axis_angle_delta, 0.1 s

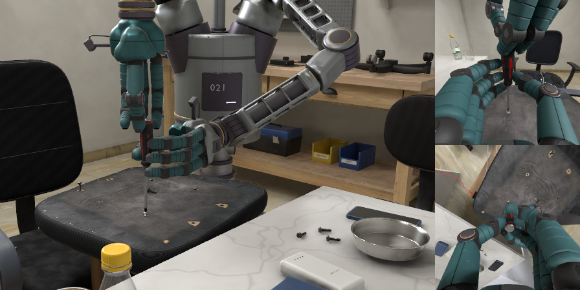R 837 -259 211, 0 0 -100, -100 7 0, 19, tips 0 -18 231, 37 7 232, 0 29 234, -37 22 234. L 828 -239 118, 75 -67 -1, -67 -75 0, 18, tips 0 26 232, 37 -26 234, 0 -20 235, -37 -14 234. Camera 2074 -177 461, -97 8 -25, 8 100 1

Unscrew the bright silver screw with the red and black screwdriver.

right position: 0.0 -0.1 -0.2; rotation: 0.02 0.03 -1.00 2.2; gripper: 0.4; thumb: 0.0 0.2 -0.1; index: 0.0 0.0 0.0; middle: 0.0 -0.2 0.0; ring: 0.0 -0.2 0.0
left position: 0.0 0.1 0.0; rotation: 0.43 0.20 -0.88 0.1; gripper: 0.3; thumb: 0.0 -0.5 -0.2; index: 0.0 0.3 -0.1; middle: 0.0 0.3 -0.1; ring: 0.0 0.2 -0.1
